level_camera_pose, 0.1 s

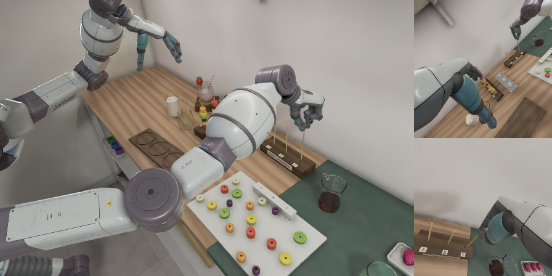R 272 551 757, 9 99 6, 94 -10 31, 0, tips 21 47 153, 25 68 155, 9 54 86. L -214 358 956, 0 100 0, -95 0 -32, 119, tips 21 14 152, 30 -130 154, 6 -130 154. Base. Camera 756, -7 60 80, 99 11 0
R568638439509599506594490531000t500500500i500500500m500500500 L447589489500600500405500468119t500500500i500500500m500500500 B500500500

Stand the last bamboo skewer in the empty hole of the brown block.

R568639439509599509594488531000t500503499i500497499
